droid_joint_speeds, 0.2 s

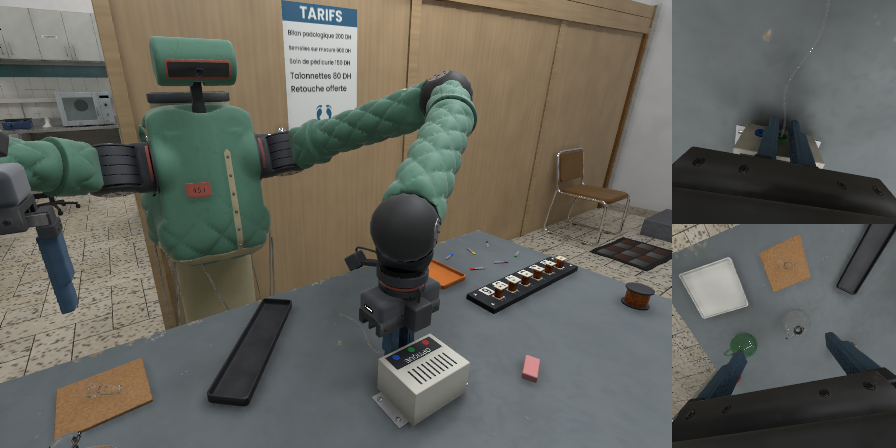R joints 113 47 -98 92 -74 98 -136, 822 -298 226, 0 0 -100, 0 100 0, 110. L joints 114 30 -121 92 110 -72 58, 849 128 24, 0 1 -100, -8 100 1, 15. Torso joints 517. Camera 1182 -146 399, -83 43 -36, 47 88 -1

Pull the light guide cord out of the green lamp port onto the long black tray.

[0.00, 0.00, 0.00, 0.00, 0.00, 0.00, 0.00, 0.00, 0.00, 0.01, 0.01, 0.00, 0.01, 0.01, -0.01, 1.00, 0.000]
